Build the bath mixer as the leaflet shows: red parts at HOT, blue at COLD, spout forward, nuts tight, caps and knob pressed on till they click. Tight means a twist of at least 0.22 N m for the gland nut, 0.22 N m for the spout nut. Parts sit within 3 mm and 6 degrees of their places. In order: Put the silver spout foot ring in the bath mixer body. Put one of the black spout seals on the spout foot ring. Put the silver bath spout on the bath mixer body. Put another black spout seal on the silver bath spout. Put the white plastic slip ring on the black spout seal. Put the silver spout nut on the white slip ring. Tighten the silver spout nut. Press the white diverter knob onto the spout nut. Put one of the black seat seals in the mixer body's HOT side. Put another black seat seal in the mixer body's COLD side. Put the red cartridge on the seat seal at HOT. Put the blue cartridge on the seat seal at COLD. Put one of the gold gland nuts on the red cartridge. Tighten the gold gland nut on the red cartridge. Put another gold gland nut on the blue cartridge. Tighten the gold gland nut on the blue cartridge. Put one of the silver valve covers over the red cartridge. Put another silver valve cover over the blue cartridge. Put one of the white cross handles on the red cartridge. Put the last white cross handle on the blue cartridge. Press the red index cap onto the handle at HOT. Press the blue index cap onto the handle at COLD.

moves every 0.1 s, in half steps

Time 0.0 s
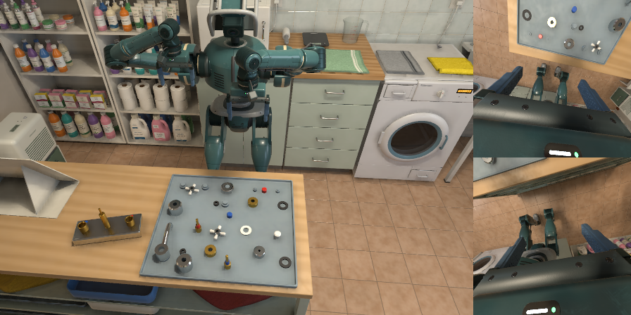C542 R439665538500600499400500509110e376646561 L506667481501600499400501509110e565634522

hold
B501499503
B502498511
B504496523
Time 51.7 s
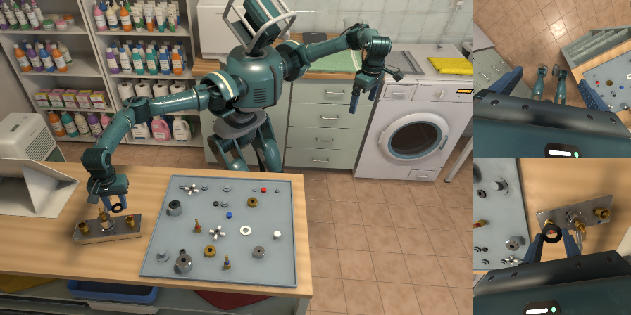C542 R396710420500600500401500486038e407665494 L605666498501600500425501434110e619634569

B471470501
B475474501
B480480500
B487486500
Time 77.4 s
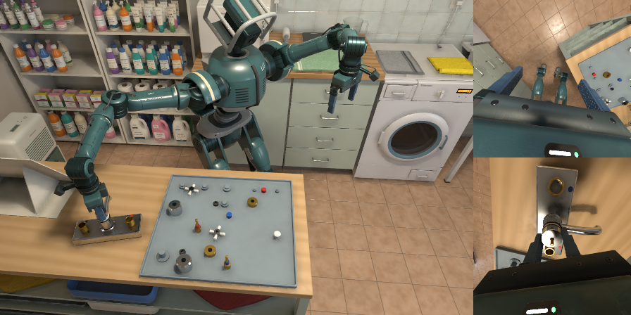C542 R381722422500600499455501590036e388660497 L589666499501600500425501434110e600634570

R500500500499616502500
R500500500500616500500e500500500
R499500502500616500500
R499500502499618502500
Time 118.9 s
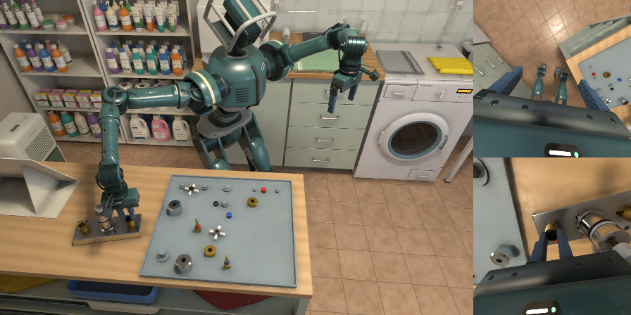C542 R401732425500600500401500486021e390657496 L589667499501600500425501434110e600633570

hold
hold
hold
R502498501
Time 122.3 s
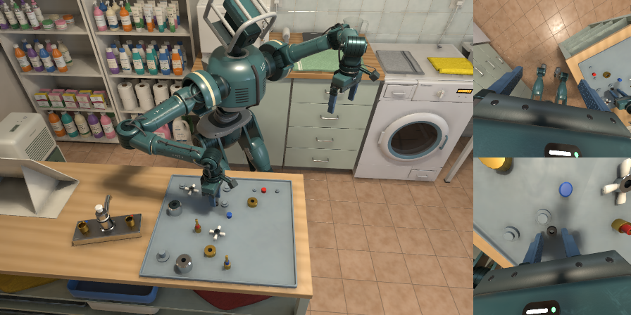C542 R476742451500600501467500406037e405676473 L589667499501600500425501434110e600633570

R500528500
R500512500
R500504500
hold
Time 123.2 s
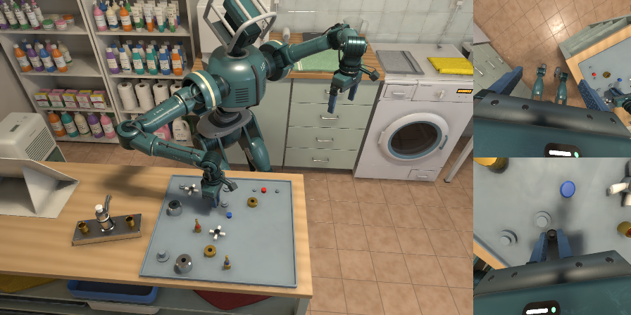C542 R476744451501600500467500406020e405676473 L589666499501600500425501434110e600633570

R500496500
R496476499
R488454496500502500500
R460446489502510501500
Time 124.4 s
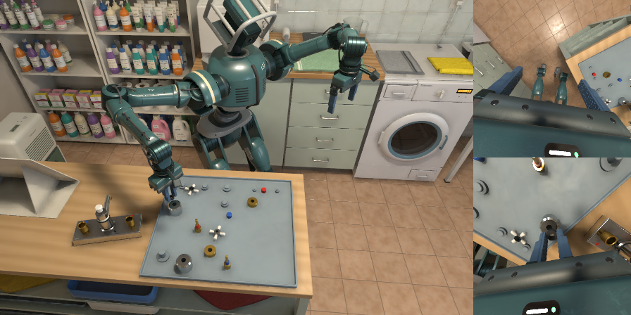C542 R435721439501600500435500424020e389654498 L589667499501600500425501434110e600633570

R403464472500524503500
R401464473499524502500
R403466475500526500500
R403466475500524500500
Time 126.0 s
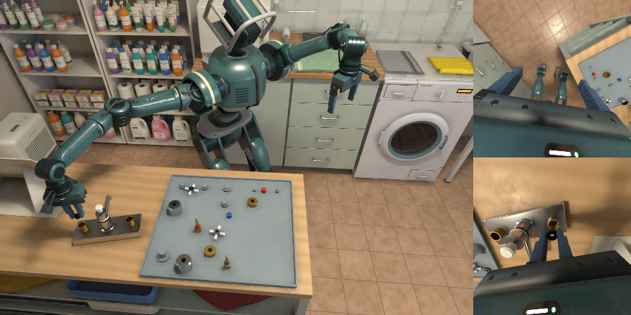C542 R362722420501600500401501485020e393663488 L589667498501600500425501434110e600633570

R497536500
R501518498
R501510498
hold
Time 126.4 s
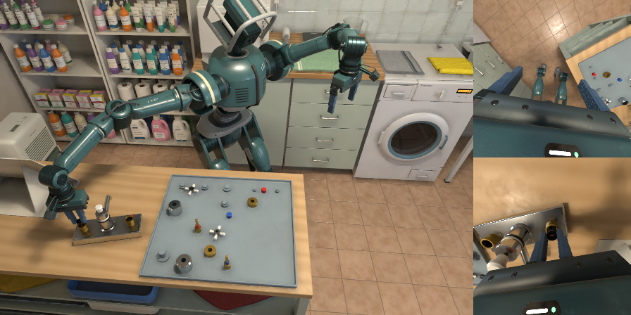C542 R362727419500600500401500486020e394664487 L589667499501600500425501434110e600633570

hold
hold
hold
hold
R499512502
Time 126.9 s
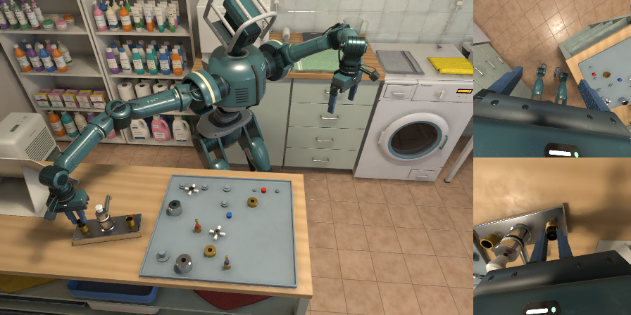C542 R361728419500600500401500486020e394664487 L589667499501600500425501434110e600633570

R499522502
R500522500
R500516500
hold
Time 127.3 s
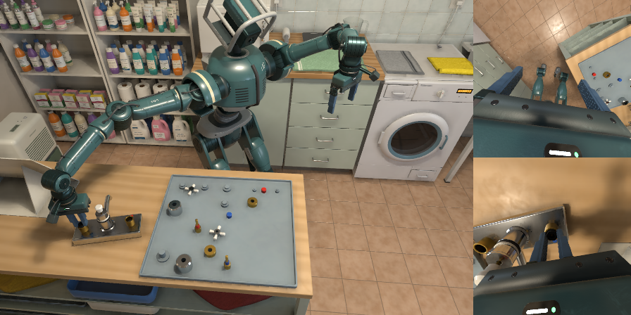C542 R361732420500600500401500486020e394665487 L589667499501600500425501434110e600633570

hold
hold
R500500500500500500514
hold
hold
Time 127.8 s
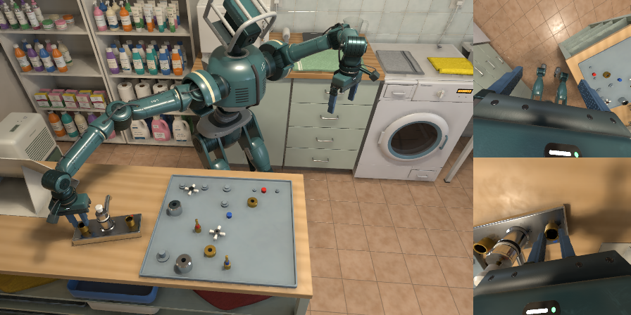C542 R361732420500600500401500486031e394665487 L589667499501600500425501434110e600633570

hold
R500488500
R500464500
R506438499
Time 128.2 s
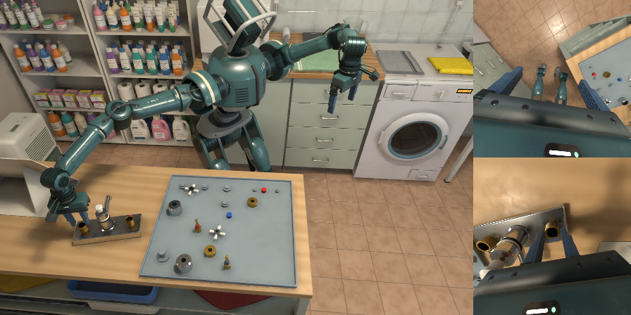C542 R361728419500600500401500486034e394664487 L589667499501600500425501434110e600633570

R516414500500496500500
R530406501500494500500
R543408501500492500500
R564436499500490500500
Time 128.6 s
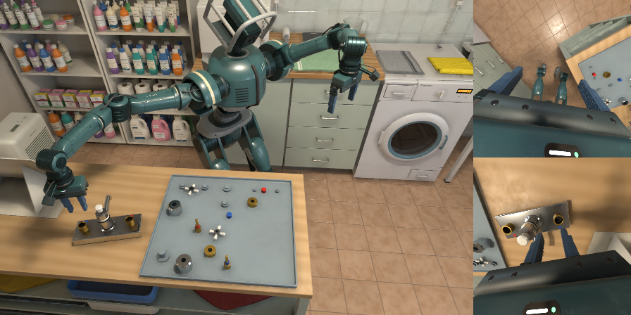C542 R368709420500600500402500482034e392659491 L589667499501600500425501434110e600633570

R590478499500488500500
R604508500501490498500
R607516500501492498500
R607518500501492498500
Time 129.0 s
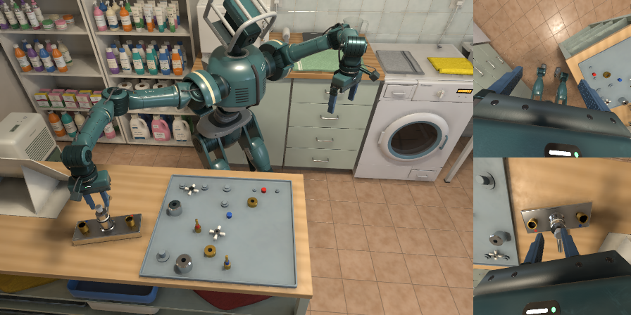C542 R388707420499600500403499475034e391656495 L589666499501600500425501434110e600633570

R608518501501492498500
R608518501501492498500
R608518498501492498500
R605516499500492500500
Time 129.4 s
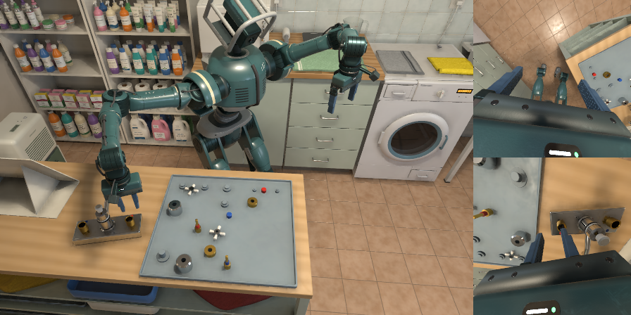C542 R412711420500600500405500469034e392657492 L589666499501600500425501434110e600633570

R605516499498490499500
R607516500500490497500
R604518500501490498500
R607518500500490500500
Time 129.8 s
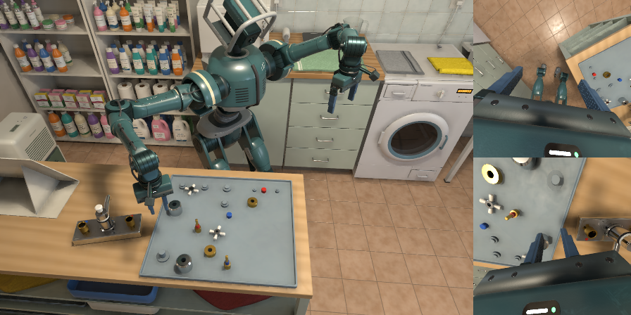C542 R435715420500600500408500462034e396663484 L589666499501600500425501434110e600633570

R605516499500492500500
R598520498500492500500
R588528501500492500500
R564532499
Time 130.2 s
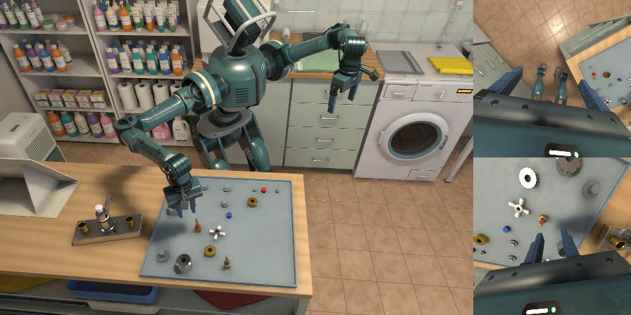C542 R457719420499600500410500456034e405674473 L589667499501600500425501434110e600633570

R533530500
R510524500501498498500
R503514500
R500506500
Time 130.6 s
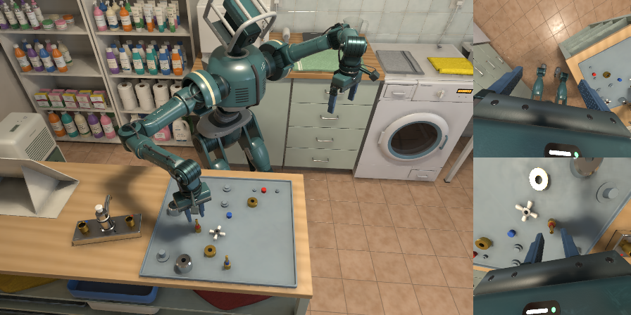C542 R461724420500600501411500455034e407677471 L589666499501600500425501434110e600633570

hold
hold
R500500500
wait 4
Re497492500
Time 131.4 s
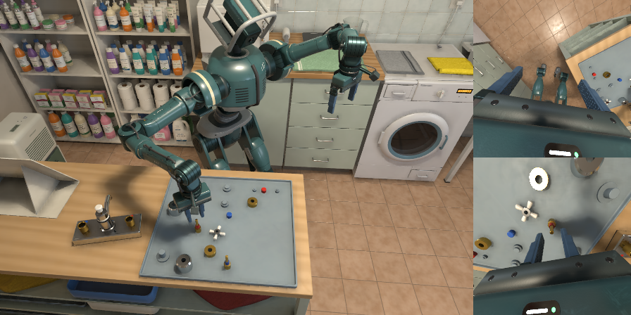C542 R461725420500600500411500455034e407677471 L589667499501600500425501434110e600633570

hold
hold
R500502500e499492502 Le499500502
hold
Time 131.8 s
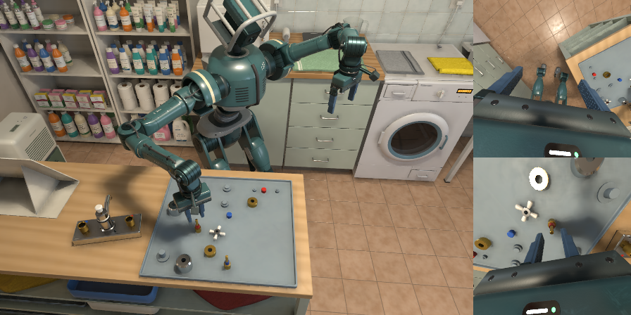C542 R461725420500600500411500455034e407675471 L589667499501600500425501434110e600633570

hold
hold
hold
R500522503
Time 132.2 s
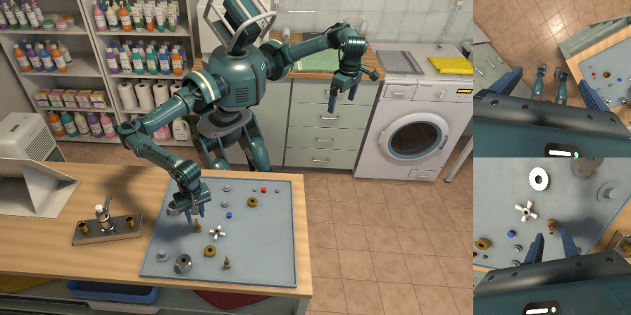C542 R461725420500600500411500455034e407675471 L589667499501600500425501434110e600633570

R498544506497500500500
R499554504
R500552503
R500542500
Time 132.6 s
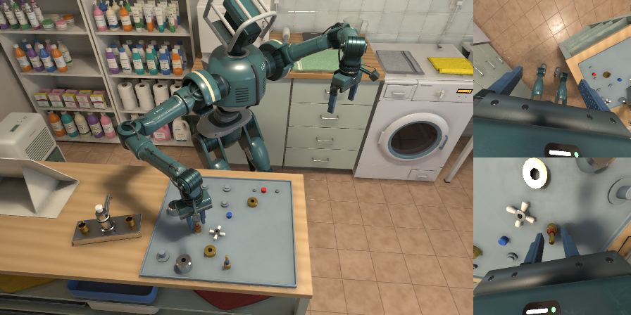C542 R461735421500600499411500455034e406675472 L589666499501600500425501434110e600633570

R500528500
R500512500
hold
hold
hold
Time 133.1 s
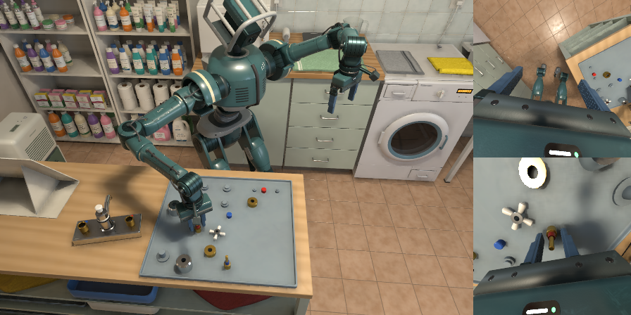C542 R461739421500600499411500455034e406676472 L589667499501600500425501434110e600633570

R500500500500500500466
hold
hold
hold
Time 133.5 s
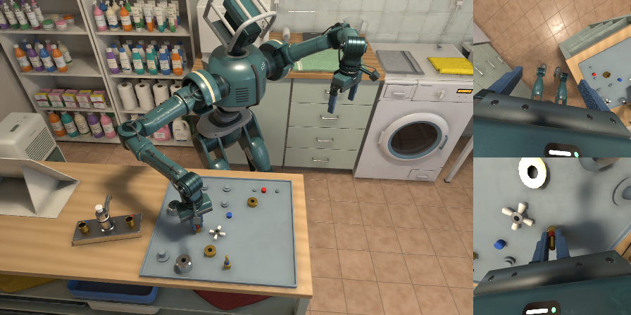C542 R461739421500600499411500455014e406676472 L589667499501600500425501434110e600633570

hold
hold
R497486500
R494464501
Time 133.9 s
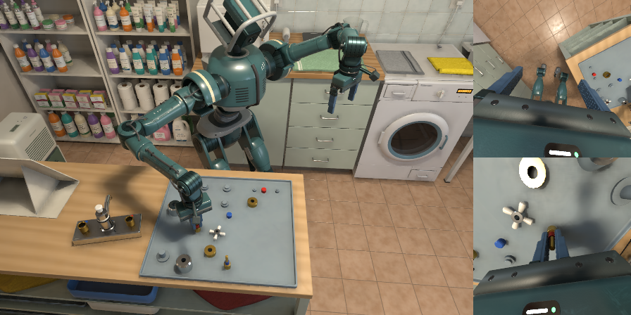C542 R461737421500600499411500455013e406676472 L589667498501600500425501434110e600633570

R473450502500504500500
R435450505500512500500
R407458508501516498500e452464549
R395466511501516498500e454468555
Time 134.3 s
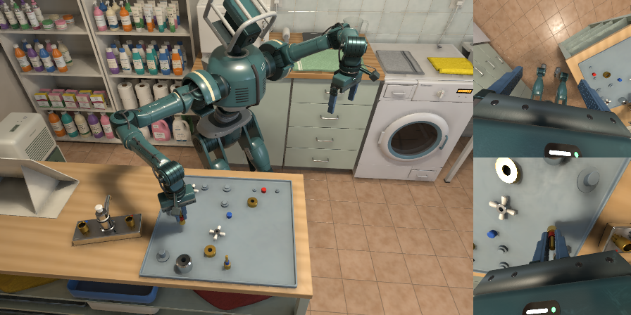C542 R445727422501600499407500463013e399670479 L589667499501600500425501434110e600633570

R391472509500516500500
R391474509502518501500
R393474510502518501500
R394474508500516500500
